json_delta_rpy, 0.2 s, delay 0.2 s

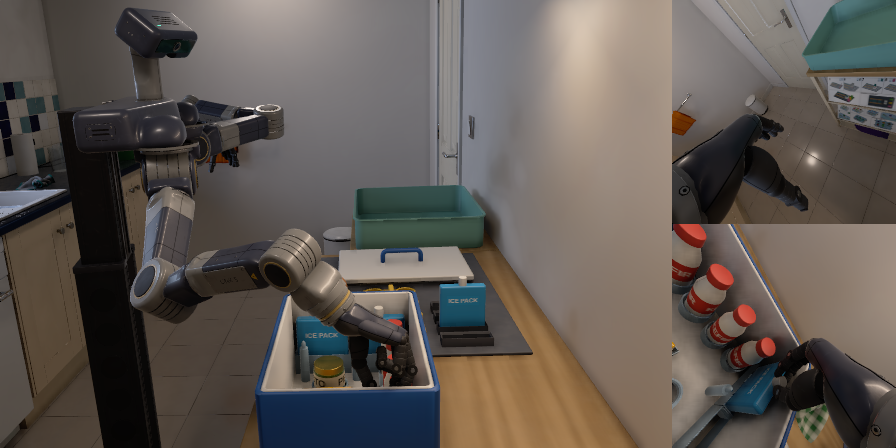R 407 -706 150, 4 -28 -96, 100 6 2, 9, tips 15 34 125, 24 58 125, 6 58 126, -10 43 56, -22 41 51. L 162 627 273, 0 0 -100, -71 -71 0, 96, tips 15 12 123, 21 -106 124, 4 -106 125, -13 -107 122, -28 -104 102. Base. Camera 236 -1447 612, 14 95 -27, 99 -16 -4

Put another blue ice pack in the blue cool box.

{"right": {"position": {"x": 0.4, "y": 0.4, "z": -0.3}, "grip": 0.00, "thumb": {"thumb_x": -0.8, "thumb_y": -13.5, "thumb_z": 5.2}, "index": {"index_x": 1.0, "index_y": 7.1, "index_z": 2.5}, "middle": {"middle_x": 0.0, "middle_y": 7.2, "middle_z": 3.6}}, "left": {"position": {"x": -0.3, "y": 0.0, "z": 0.0}}}
